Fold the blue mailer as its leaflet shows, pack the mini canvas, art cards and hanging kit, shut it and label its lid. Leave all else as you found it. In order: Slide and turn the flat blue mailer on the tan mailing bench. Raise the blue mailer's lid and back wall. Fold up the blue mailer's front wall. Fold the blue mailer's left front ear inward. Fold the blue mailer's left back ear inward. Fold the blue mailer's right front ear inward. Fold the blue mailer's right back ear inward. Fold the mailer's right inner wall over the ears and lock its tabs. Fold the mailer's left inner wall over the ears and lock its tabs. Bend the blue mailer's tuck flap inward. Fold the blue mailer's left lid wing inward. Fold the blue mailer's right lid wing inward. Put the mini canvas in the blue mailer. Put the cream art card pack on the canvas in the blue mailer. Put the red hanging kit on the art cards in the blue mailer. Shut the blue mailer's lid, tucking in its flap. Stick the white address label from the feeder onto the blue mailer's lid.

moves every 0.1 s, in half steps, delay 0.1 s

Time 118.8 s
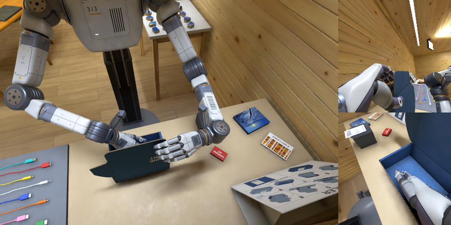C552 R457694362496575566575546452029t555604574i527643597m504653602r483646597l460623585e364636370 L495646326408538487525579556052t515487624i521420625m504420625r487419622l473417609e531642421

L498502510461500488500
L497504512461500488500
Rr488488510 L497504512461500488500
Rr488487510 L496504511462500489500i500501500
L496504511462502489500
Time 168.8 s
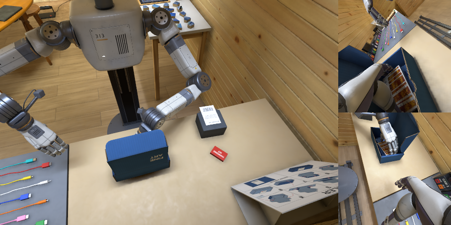C552 R386668344478593530578535449096t515488623i521606624m504606625r487607622l472603603e312627389 L463698340501598479586510550096t515522617i522387620m504387622r487390620l472396602e538663420

Lt499501499i500499499m501499499r501499499l500499499
Lt500505497i500490494m501492495r501492494l500490492
Lt500507496i500489493m500491494
Lt498504497i500493495r500490494l500490492
Lt501502498l500494495
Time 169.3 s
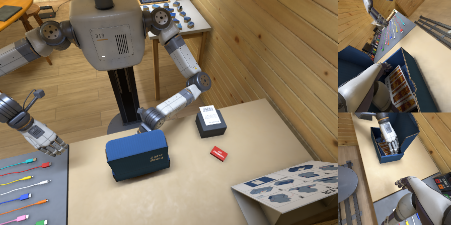C552 R386668344478593530578535449096t515488623i521606624m504606625r487607622l472603603e312627389 L463698340501598479586510550096t514527615i522380615m504380617r488383615l472387595e538663420

Ll499496497
Li499500500
hold
L500498500
hold
L500494500
L501470502
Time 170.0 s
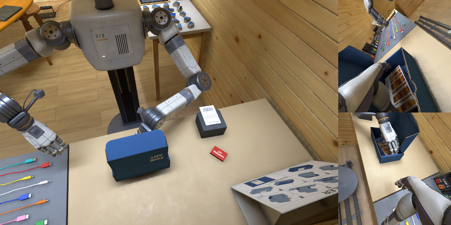C552 R386668344478593530578535449096t515488623i521606624m504606625r487607622l472603603e312627389 L463698340501598479586510550096t515528614i521379614m504379616r488378612l471381591e538663420

L502442504
L503420512500498504500e520470491
L508414525502494508500e529470501
L521436552508486516500
L534464577513480523500
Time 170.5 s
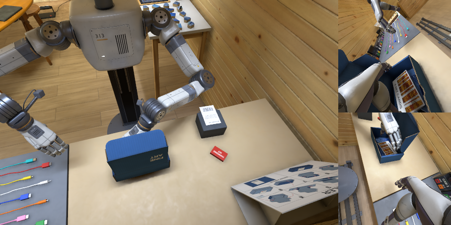C552 R386668344478593530578535449096t515488623i521606624m504606625r487607622l472603603e312627389 L464683342499598479585512551096t515528614i521379614m504379616r488378612l471381591e542658419

L544484583515474522500
L545488571513470518500
L542494551507466510500
L540498536504462505500
L538498528502460499500
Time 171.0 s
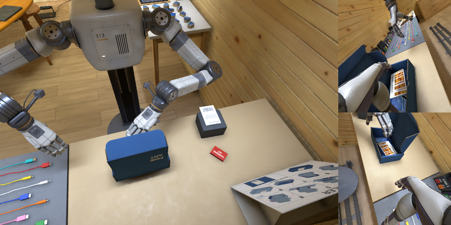C552 R386668344478593530578535449096t515488623i521606624m504606625r487607622l472603603e312627389 L473678359487598486568519571096t515528614i521379614m504378616r488378612l471381591e553658437

L542498527502460499500
L542498527502460499500
L543498524502462499500
L543498521502460499500
L545496516504460498500t500496502i500506504m500506504r500506504l501506505
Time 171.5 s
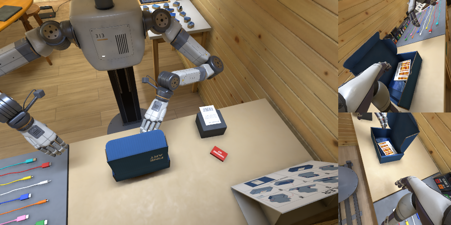C552 R386668344478593530578535449096t515488623i521606624m504606625r487607622l472603603e312627389 L483677366492598484540518590096t515528614i521379614m504378616r488378612l471381591e557659448

L552494506504460498500t500488507i500512508m500512508r500512508l501511509
L562490495504460500500t500488507i500512508m500512508r500512508l501511509
L568486485505462502500i500512506m500512505r500512505l500511507
L574482478507462501500t500496502i500507503m500505502r500506502l500504503
L576482475507462501500t500497502i500505502m500504501r500505501l500503502
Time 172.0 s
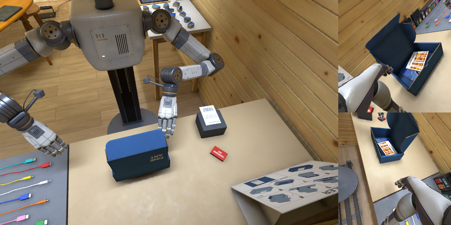C552 R386668344478593530578535449096t515488623i521606624m504606625r487607622l472603603e312627389 L498675367497599485507515599096t515516621i521392623m504392624r488392621l472394601e558659452

L576482473507460501500t500498502m500503501
L576484473504460500500t500497502l500502501
L574484474504462500500t500498500i500502500m500501500
L578490474505460502500t500495502i500504501m500501500
L582492472505460502500t500497501i501500500
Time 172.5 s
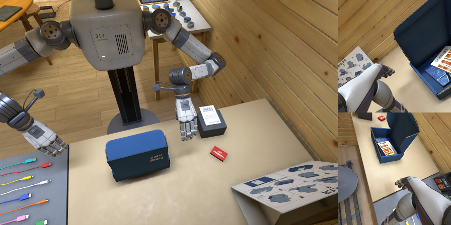C552 R386668344478593530578535449096t515488623i521606624m504606625r487607622l472603603e312627389 L517671361500600490473509596096t515512623i521398625m504397625r488397622l472398603e559656449

L587498469507460501500t500498501i500499500l500501501
L591500468507462501500i500498500
L595504468504460500500l501500500e502486481
L595508468504460500500l500499500
L595510468504460500500
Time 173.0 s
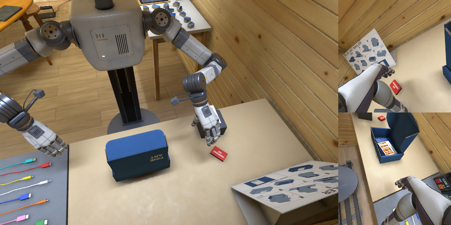C552 R386668344478593530578535449096t515488623i521606624m504606625r487607622l472603603e312627389 L539670353500600496442504582096t515509624i521397625m504398625r488397622l472399604e559654445

L592516469505462502500
L575538475504470500500
L556562482503478501500
L529590491502488499500
L510598497
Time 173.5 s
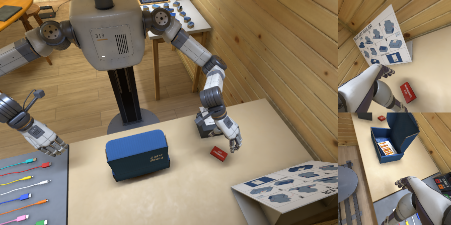C552 R386668344478593530578535449096t515488623i521606624m504606625r487607622l472603603e312627389 L559678347499600500422499562096t515509624i521398626m504398625r488397622l472398603e558654440

L500568500
L498528501
hold
L498500501
hold
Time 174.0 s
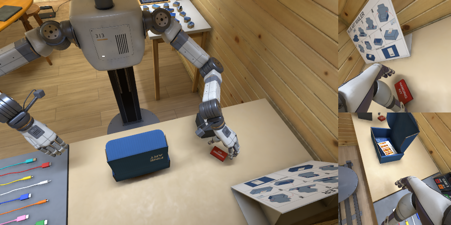C552 R386668344478593530578535449096t515488623i521606624m504606625r487607622l472603603e312627389 L560691346500600500420500560096t515509624i521398626m504398625r488397622l472398603e555658442

hold
L503522501
L503542501e498508510
L501552502e495510509
L503542501
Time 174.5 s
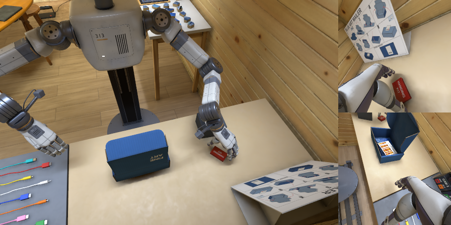C552 R386668344478593530578535449096t515488623i521606624m504606625r487607622l472603603e312627389 L561697346500600501420500560096t515509624i521398626m504398625r488397622l472398603e555659443

L501534502
L500526500
L500516500
hold
hold
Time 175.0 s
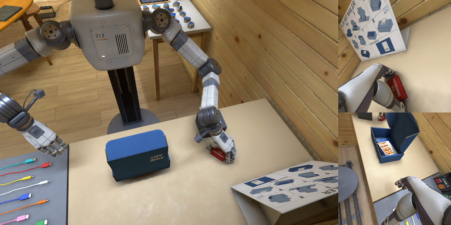C552 R386668344478593530578535449096t515488623i521606624m504606625r487607622l472603603e312627389 L561703347500600500420500560096t515509624i521398626m504398625r488397622l472398603e554661444

Lt500494500i500503500m500506500r500506500l500501501
Lt500487501i500509500m500512500r500512500l500505503
Lt500488500m500512500r500511500l500506503
Lt500490500i500506499m500512500r500511500l501510504
Lt500491500i500507499m500505500r499510500l501509503
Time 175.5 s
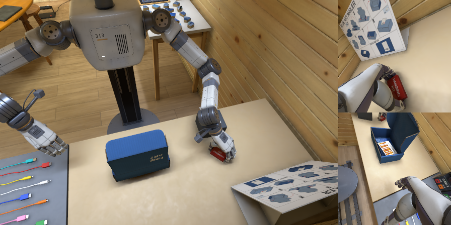C552 R386668344478593530578535449096t515488623i521606624m504606625r487607622l472603603e312627389 L561703347500600500420500560072t515496625i521408626m504410625r488408622l472403606e554661444

Lt500499500i500509500m500501500r499505500l500509502
Lt500496500i500498500r500500499l500504501
Lt499490500i500497500m500502500r501500500
Lt500486499i500499500r501501500l500499500
Lt499489499i500502500m500504499
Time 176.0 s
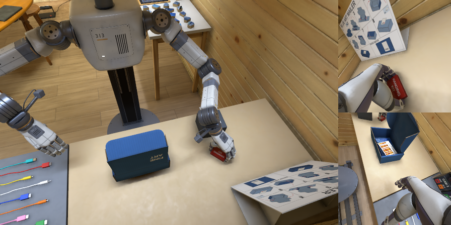C552 R386668344478593530578535449096t515488623i521606624m504606625r487607622l472603603e312627389 L561703347500600500420500560067t516493625i521410626m504411626r488412621l472413609e554661444

Lt499490499i500505500m500507499l500501500
Ll500502500
hold
Lt499489500
L500486500
L500460500
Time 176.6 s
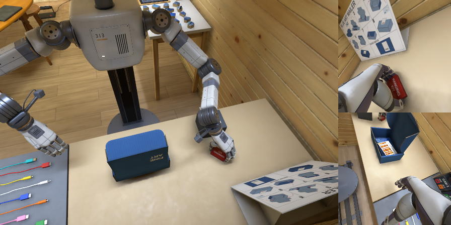C552 R386668344478593530578535449096t515488623i521606624m504606625r487607622l472603603e312627389 L561703347500600500420500560066t516493624i521411626m504412625r488412622l472414609e554661444

L500428500
L500402500
L488394503500502500500
L467398509500508500500e516470488
L438420519500516500500e513478496
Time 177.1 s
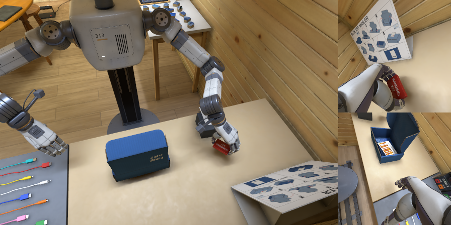C552 R386668344478593530578535449096t515488623i521606624m504606625r487607622l472603603e312627389 L559683347500600500421500561066t515492624i521411626m504412625r488412622l472414609e556657442

L414452528499524498500
L394478533497530499500
L388490536497532499500
L387494536500532500500
L387498536500532500500
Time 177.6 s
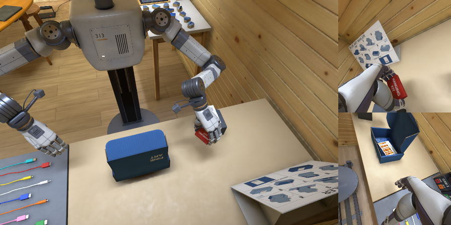C552 R386668344478593530578535449096t515488623i521606624m504606625r487607622l472603603e312627389 L536673354502600498437503577066t515492624i521411626m504412625r488412622l472414609e558655443

L388502534500528500500
L388508534498526501500
L388512534498526501500t498489499i500503500e476522483
L390514535499526498500
L389514533499526498500
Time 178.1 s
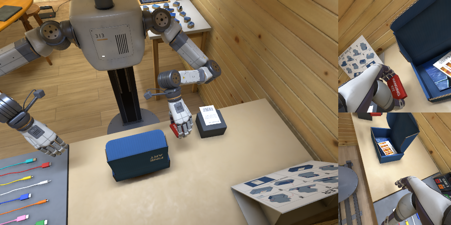C552 R386668344478593530578535449096t515488623i521606624m504606625r487607622l472603603e312627389 L508675363502600496457504590066t515493624i521411626m504412625r488412622l472414609e553661440

L386514526500526500500
L388512507500520500500
L391508477
L401506450e419514419
L407506431e418502417
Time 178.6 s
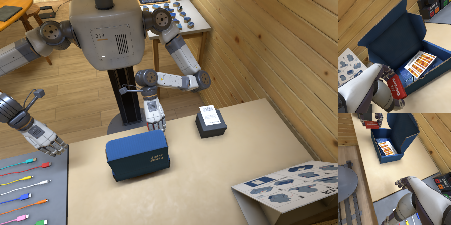C552 R386668344477593530578535449096t515488623i521606624m504606625r487607622l472603603e312627389 L481678364502600495472505596066t514493624i521411625m504412625r488412622l472414609e540668429

L428506415e431492429
L456506399e447484441
L482504416
L496504451
hold
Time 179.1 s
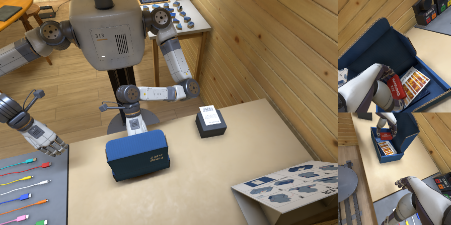C552 R386668344477593530578535449096t515488623i521606624m504606625r487607622l472603603e312627389 L467679344502600496471504596066t514493624i521411625m504412625r488412622l472414609e524666412

hold
L501498502498500501500
L500504500t500488500
L502528495503500501500
L505554491505500502500
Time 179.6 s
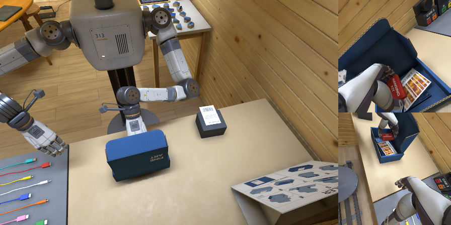C552 R386668344478593530578535449096t515488623i521606624m504606625r487607622l472603603e312627389 L468680343502600495471505596066t515493624i521411625m504412625r488412622l472414609e523666412

L504564489508500503500
L505560491
L502546495503500501500
L500532500
L500516500
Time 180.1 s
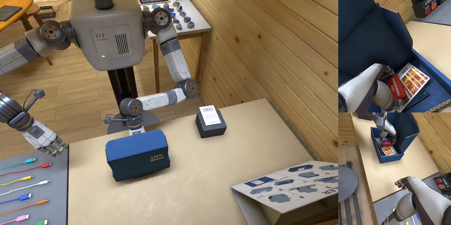C552 R386668344478593530578535449096t515488623i521606624m504606625r487607622l472603603e312627389 L468694341500600500471500596066t515492624i521411625m504412625r488412622l472414609e523670416

L500506500
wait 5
L500498500
hold
hold
hold
Lt500494500i500501500m500503500r500501500
L500498500t500499500i500501500m500501500r500501500
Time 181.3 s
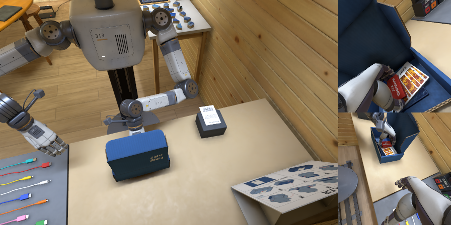C552 R386668344478593530578535449096t515488623i521606624m504606625r487607622l472603603e312627389 L468695341500600500471500596066t515493624i521411625m504412625r488412622l472414609e523670417

Lt500502500i500498500m500498500r500498500l500498500
Lt500504500i500496500m500496500r500495500l500495500
Lt500507500i500493500m500493500r500493500l501493499
Li500496500m500495500
Li500499500m500498500l500496498
Lt500501500
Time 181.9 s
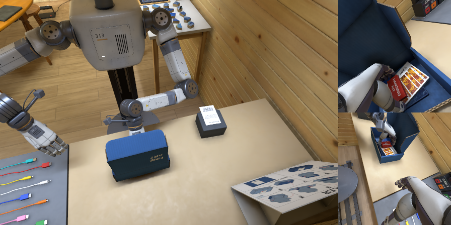C552 R386668344478593530578535449096t515488623i521606624m504606625r487607622l472603603e312627389 L468695341500600500471500596080t515501624i521405625m504405625r488405622l473408608e523670417

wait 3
L500498500
R516482497495504498500 L498482501
R542450491486516493500 L499456503e505484482
R565424487480524490500 L501434515497500499500e509480482
R573414485477528489500 L504428540495500498500e516484492
R575412484477528489500 L510438568493500499500
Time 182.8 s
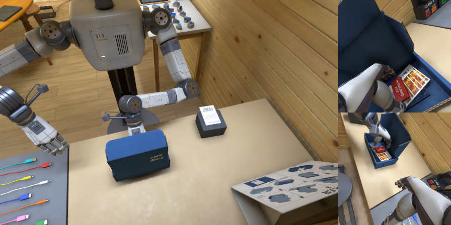C552 R393660342483596524575528440096t515488623i521606624m504606625r487607622l472603603e314627386 L468687342500600499471501596080t515501624i521406625m504405625r488405622l473408608e524668414

R573416485477526489500 L522458592495500498500
R575416484477526489500 L545478594
R575414484477528489500 L572490581502500499500
R580426482485526492500t500512502i500483502m500488500r500488500l500490505 L590496563t500488500i500511500m500512500r500512500l499513501
R587450474497524495500 L597498549500502500500e584482584
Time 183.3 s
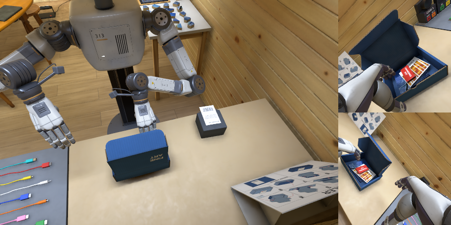C552 R412638338497600506559507420096t515488623i521606624m504606625r487607622l472603603e328627371 L476677362501600495471505596080t515501624i521406625m504405625r488405622l473408608e534669423

R596474465512522497500t500514501i500487501m500489500r500490499l500490504 L590498530491504500500t500489500i500511500m500512500r500512500l500511500e585474590
R601492461524520500500t500510500i500490500m500488500r500489500l500489502e613478439 L579500509479510497500t500490500i500511500m500512500r500512500l500508499
R605502459529518500500t500509500i500490500m500488500r500488500e611466449 L569500496468512493500t500490500i500512500m500512500r500512500l500505500
R605504459531518501500t500509500m500489500r500488500l500493500e603462460 L566500489463514493500t500490500i500507500m500506500r500505500l500504500
R604504462530518499500t500507500m500495500r500495500e598456469 L565500487462514494500t500497500i500505500m500504500r500504500
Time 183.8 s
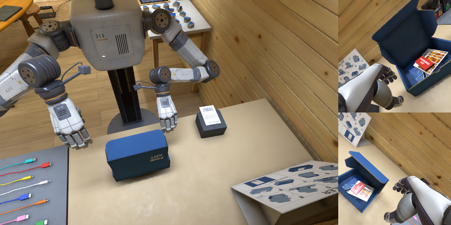C552 R436631330501598518544515411063t515506625i521583626m504586626r487587622l472585609e354623355 L498677367503598482477518596043t515483625i521424626m504426626r488425622l472426609e554663446

R604504462529520500500t500501499i500498499r500497500e608462475 L566500484462514494500t500497500
R602506462529520500500t501514498i500491499m500495499e614474483 L564502490462514494500t500498499i500503499m500502499
R603512464531520501500t500503500i500498500m500498500e618480492 L560502496461514492500t500492499i500505499m500503499
R595530477524514500500t500499500i500503500m499500500 L559504516463510493500t500499500i501500500m500501500
R584556495511508499500m500502500 L564506545469504495500m500499500
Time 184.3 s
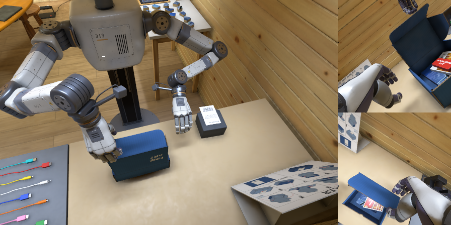C552 R462632321505590543529540413042t515519624i521575625m504578625r487581622l472582609e382614349 L514676363505587451490549587030t515476624i521431625m504430625r488429622l472427609e564651471

R561560506t500497500m500501500 L562508574473498495500i500498500e522408596
R529534506 L556506593476494496500m500499500e525382575
R507510501499500498500 L551508602476492496500
L547508604477494498500
L547508604477494498500
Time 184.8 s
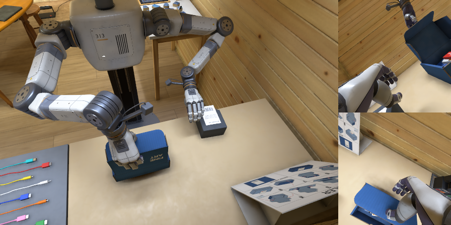C552 R475642322507588547526544414051t515514624i521580625m504580625r487581622l472582609e393618350 L529678381510573433492568573032t515477624i521430625m504429625r488429622l472427609e570626491

L551508602477492498500
L554508603477492498500
L554508603476492496500
L551518593477492498500
L547538571481492498500
